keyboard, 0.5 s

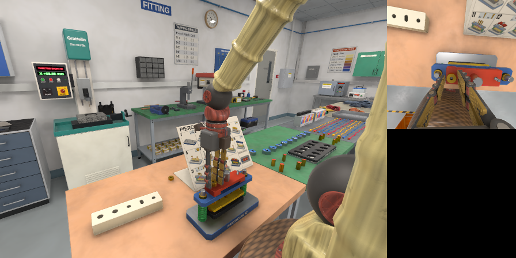R 70 333 507, 0 100 0, 73 0 69, 34. Base. Camera 496, 0 29 96, 100 -1 0

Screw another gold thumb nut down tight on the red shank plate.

> w1 q37
